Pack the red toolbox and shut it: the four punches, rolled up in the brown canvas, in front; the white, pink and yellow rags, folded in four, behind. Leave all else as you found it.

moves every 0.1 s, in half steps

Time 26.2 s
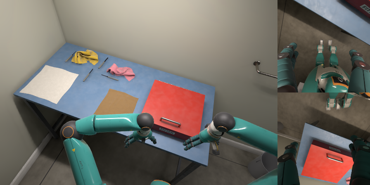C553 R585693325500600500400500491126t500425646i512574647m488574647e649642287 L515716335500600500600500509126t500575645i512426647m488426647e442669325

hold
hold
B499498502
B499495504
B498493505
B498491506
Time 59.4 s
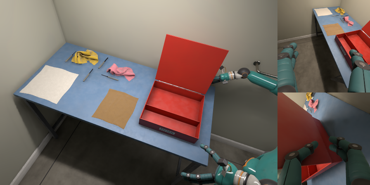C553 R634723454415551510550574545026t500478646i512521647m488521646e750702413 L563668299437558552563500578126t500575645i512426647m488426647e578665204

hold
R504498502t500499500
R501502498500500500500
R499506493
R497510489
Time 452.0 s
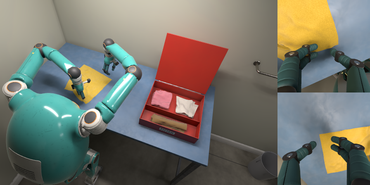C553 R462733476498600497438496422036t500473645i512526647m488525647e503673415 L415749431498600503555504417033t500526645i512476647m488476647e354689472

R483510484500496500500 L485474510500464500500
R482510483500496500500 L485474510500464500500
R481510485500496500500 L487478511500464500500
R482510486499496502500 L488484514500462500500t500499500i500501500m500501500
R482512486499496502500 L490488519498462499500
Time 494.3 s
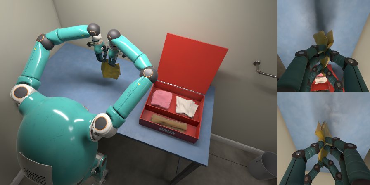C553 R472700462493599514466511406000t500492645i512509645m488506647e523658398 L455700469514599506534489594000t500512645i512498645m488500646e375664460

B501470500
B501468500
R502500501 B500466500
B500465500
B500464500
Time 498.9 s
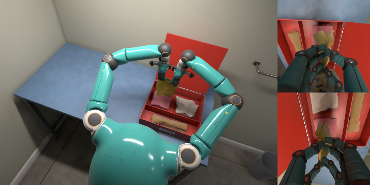C553 R567700428493599514466511407000t500492645i512509645m488506647e617658364 L549700435514599506534489593000t500512645i512498645m488500646e470664426

R503514506 L501512507
R504518509504500500500 L502518510504500497500
R503520511505500498500 L503522511506500497500
R504522514506500497500 L504524514506500497500
R503524515508500498500 L503524515508500498500
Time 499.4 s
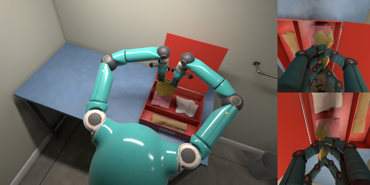C553 R568705431494598518466515407000t500492645i512509645m488506647e618660364 L550705438516598510534485593000t500512645i512498645m488500646e469667427

R504526518508500498500 L505524516508500498500
R508526520509500496500 L506524519508498498500
R508524523511500497500 L508524523511500497500
R507522524513500498500 L509524525512500495500
R508520527514500496500 L508522527512500495500
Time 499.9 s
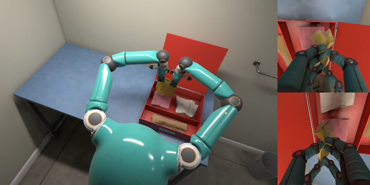C553 R570712437497596527467524409000t500492645i512509645m488506647e619663365 L552712443519596519533476591000t500512645i512498645m488500646e468670428

R509520530514500496500 L509520530514500496500
R509520530514500496500 L509520530514500494500
R509520530512500495500 L512520529513500493500
R509520530512500495500 L510520528512500495500
R510520528512500495500 L510520528511500497500
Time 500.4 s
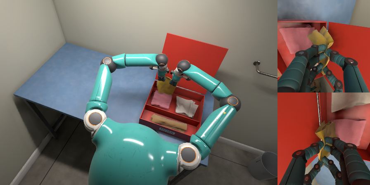C553 R573717445501593538468536412000t500492645i512509645m488506647e620666366 L555717452523592530532464588000t500512645i512498645m488500646e467673429

R511518526514500496500 L511520526511500497500
R507518524511500497500 L510518524511500497500
R505518516505500498500 L507516517508500498500
R502518508503500499500 L502518508504500497500
R503518504503500499500 L501518503
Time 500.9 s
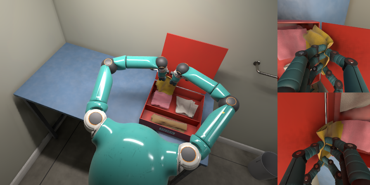C553 R574722451504590544469543415000t500492645i512509645m488506647e620669367 L557722457526589537531456585000t500512645i512498645m488500646e468676430

R500516500 L499516502
R500510500 L500510500
hold
hold
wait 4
R501494498 L498494499
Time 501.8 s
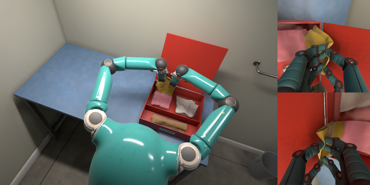C553 R575724451504589545469544416000t500492645i512509645m488506647e620670367 L557724457526589537531456585000t500512645i512498645m488500646e467677430

R499488497 L497488501
R498484499 L499484502
R500484500e496486498 L500484500
R500486500 L499486497
R498490495 L497490496
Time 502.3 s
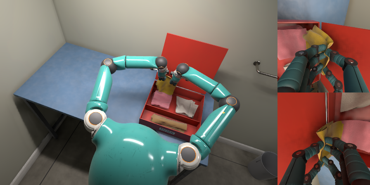C553 R574721451504589545469544416000t500492645i512509645m488506647e620668367 L557721457526589537531456585000t500512645i512498645m488500646e467676430

R496494486 L495494488
R494496481 L492496480
R492498480 L492498480
R492500480 L494500481
R493502483497500501500 L493504483
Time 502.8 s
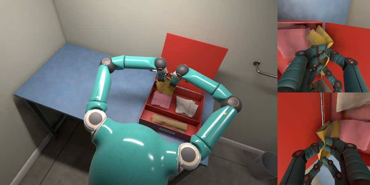C553 R573720446504589545469544416000t500492645i512509645m488506647e621667365 L555720453526589537530456585000t500512645i512498645m488500646e465675430

R495504484 L493506483499500502500
R494506486 L494506486
R496508486 L496506486497500501500
R497508489497500501500 L497508489
R496506491 L496506491e498496499
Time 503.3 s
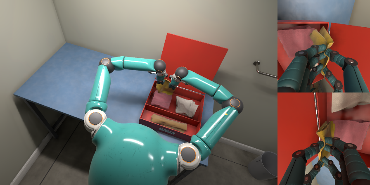C553 R572721442503590544469542415000t500492645i512509645m488506647e622667364 L554721449525590536531457585000t500512645i512498645m488500646e464675430

L497504496e496492498
R499502497 Le498496499
hold
R502500501
hold
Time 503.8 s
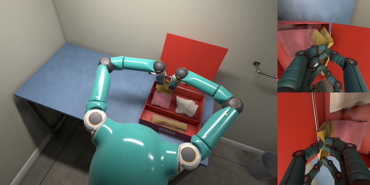C553 R571722442503590543469542415000t500492645i512509645m488506647e622667364 L553722448525590536531457585000t500512645i512498645m488500646e464674430

hold
hold
hold
hold
R499500497 L498500495499500502500
R497500494 L497500489
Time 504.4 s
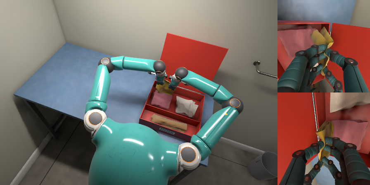C553 R571722441503590543469542415000t500492645i512509645m488506647e622667364 L553722448525590536531458585000t500512645i512498645m488500646e464674430

R495500488 L497500485
R495500484 L495500484
R494500481 L493500483497498501500
R492502480 L492500480
R492502480497498501500 L492502480
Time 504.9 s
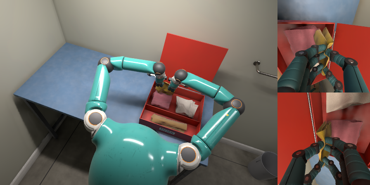C553 R570722437503590543469542415000t500492645i512509645m488506647e623666362 L552722443524591535531459586000t500512645i512498645m488500646e463674430

R492502477 L491502479
R492504477497500501500 L491504479497500501500
R493506478 L493506478
R494508481497500501500 L492508480497500501500
R494510481497500501500 L493508483497500501500
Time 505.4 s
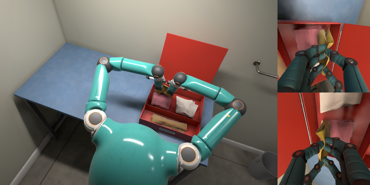C553 R568723431502591541469540414000t500492645i512509645m488506647e625666361 L550723437524591533531460587000t500512645i512498645m488500646e462674430

R495510484497500501500 L495510484496500503500
R494510486497500501500 L495510484
R495508488497500501500 L496508486497500501500
R496506491 L496506491
R498504495
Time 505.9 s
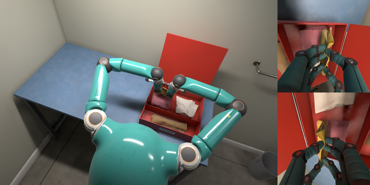C553 R566726428502592540469538413000t500492645i512509645m488506647e625666361 L548726434523592531531463587000t500512645i512498645m488500646e462675430

hold
hold
L500502500
R498502499
R498506495497500501500 L499506497498502499500
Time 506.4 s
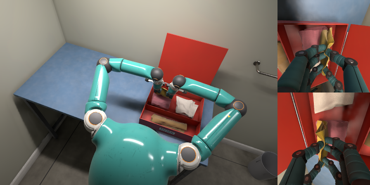C553 R566726427502592539469538413000t500492645i512509645m488506647e625667361 L548726433523592531531463587000t500512645i512498645m488500646e462675430

R496510491496502500500 L497510494
R497512489496502500500e496498503 L496514491497502501500
R495514488495500502500e500498500 L495514488496500503500
R496516486495500502500 L496518486495500502500
R494520486495500502500 L496520486495500502500
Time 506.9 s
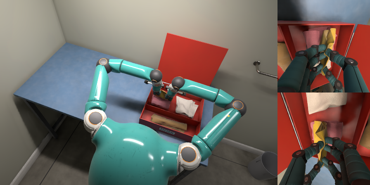C553 R565730424501594535468533411000t500492645i512509645m488506647e625667361 L547730430523593527532466588000t500512645i512498645m488500646e461676431

R494524486494500503500 L494524486494500503500
R496522486491500504500 L494522486492500502500
R496524486491500504500 L495526488489500503500
R495526488489500503500 L495526488489500503500
R497526489489500503500 L497526489488500505500
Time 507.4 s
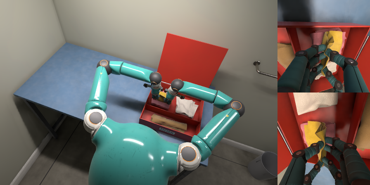C553 R563737420498596527467525409000t500492645i512509645m488506647e625670362 L546737426520596519533475591000t500512645i512498645m488500646e461680431

R497528489488500505500 L497526489488500505500
R497528489486500504500 L496528491488500505500
R498526492486500504500 L498528492486500504500
R498526495488500505500 L498526495486500504500
R497524496488500505500 L498524495488500505500
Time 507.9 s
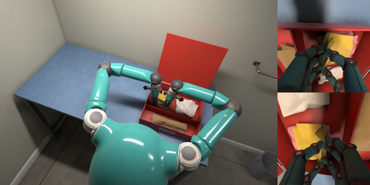C553 R563744418494599515466512407000t500492645i512509645m488506647e625675364 L545744424515599508534488593000t500512645i512498645m488500646e462685432

R499522497488500505500 L499522497488500505500
R499520497489500503500 L499520497489500503500
R499516497491500504500 L499516497492500502500
R499514497492500502500 L500512500494500503500
R500508500 L500508500
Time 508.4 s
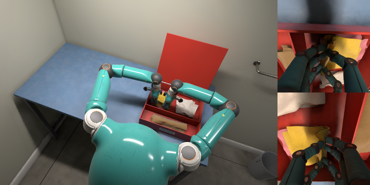C553 R562749417491599507466503406000t500492645i512509645m488506647e625678366 L544749423512599499534496594000t500512645i512498646m488500646e463689432

hold
hold
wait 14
R499502497 L499502497498500499500
R498502495499498502500 L498502495
R498502495 L497502494497500501500
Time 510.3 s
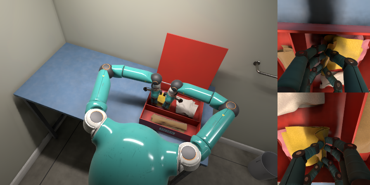C553 R562749416490599506466503406000t500492645i512509645m488506647e625679366 L544749423512599499534497594000t500512645i512498646m488500646e463689432

R498502492499500502500 L497502494497500501500
R498504492497500501500e500496500 L498504492497500501500
R498504492497500501500e500494500 L496504491497500501500e497498501
R497502494497500501500 L495502493497502501500
R498502495 L498500495
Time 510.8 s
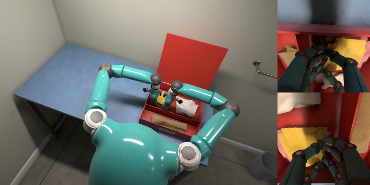C553 R561750414489599505466501406000t500492645i512509645m488506647e625678366 L543750421512599496534499594000t500512645i512498646m488500646e462689432

R498504495 L500504496497500501500
R499502497
hold
hold
R499502497497500501500t500512494i500495498m500489495 L498500499499500502500t500488494i500507496m500509495
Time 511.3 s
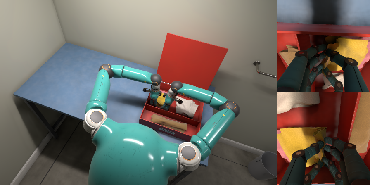C553 R561750414489599504466500406000t500492645i512508645m488506647e625678366 L543750420511599495534501594000t500512645i512498646m488500646e462689432

R499502497495500502500t500504497i500500499m500497497 Lt500495498i500499499m500499498
R499502497495502502500t500494500i500506501m500507499 L500498500498500504500t500503500i500489501m500488500
R501500498496500503500t500491501i500508502m500510500 L502498501496500503500t500506501i500487501m500485500
R500498500496500503500t500490501i500510503m500511501 L502498501495500502500t500508501i500488501m500486501
R498498499496500500500t500494501i500510503m500506501 Lt500504501i500493501m500492501
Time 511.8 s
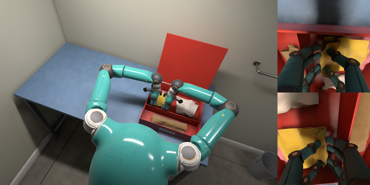C553 R561750414487599499466495406014t500482646i512513646m488515646e625679366 L543750420509599492534504594015t500517645i512486646m488485646e463690432

R499498497496500500500t500498500i500509502m500504500 L500498500497500501500
R499498497497500501500i500508501 L499498497495500502500
R497500496499500502500m500503500
R497500496i500507501 Li500498500
L500500500i500497500
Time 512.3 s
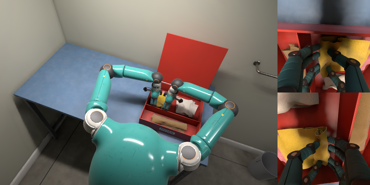C553 R562750414487599497466493406017t500482646i512516646m488517646e624679367 L543750420508599489534507594017t500518645i512484646m488483647e464690432

hold
R497498496i500507501 L498498499
R497488494 L499488497502498501500
R495474493m500501501 L497476496i500498501
R495462493 L499464497
R498456495 L498458499i500501500
